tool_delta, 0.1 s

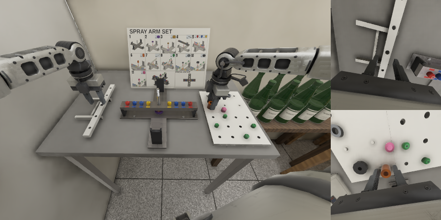R 211 395 415, 0 100 0, -1 0 -100, 38. L -298 367 403, 0 100 -1, 100 0 -1, 42. Base. Head -20 46. Camera 419, 0 72 69, 100 0 0

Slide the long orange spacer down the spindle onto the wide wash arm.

R500500500500500500462 L500500500
